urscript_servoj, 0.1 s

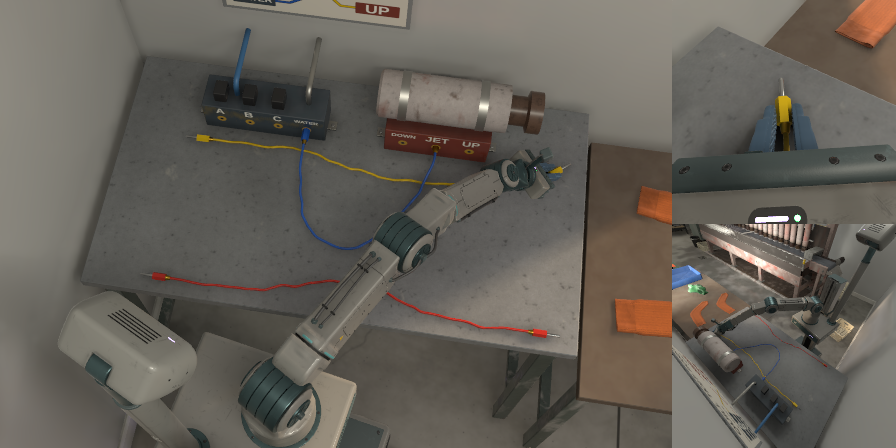R joints 20 75 -9 47 132 -14 67, 823 -402 876, 58 -54 -61, -68 -73 0, 17. Torso joints 552. Base. Camera -250 -249 2743, 38 14 -91, 33 -94 -1
servoj([0.3563, 1.3131, -0.1619, 0.8180, 2.3041, -0.2372, 1.1728])
rq_move(217)
set_torso([0.552])
set_base([0.000, 0.000, 0.0000])

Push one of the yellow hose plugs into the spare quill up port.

servoj([0.3589, 1.3162, -0.1563, 0.8134, 2.3051, -0.2386, 1.1685])
rq_move(252)
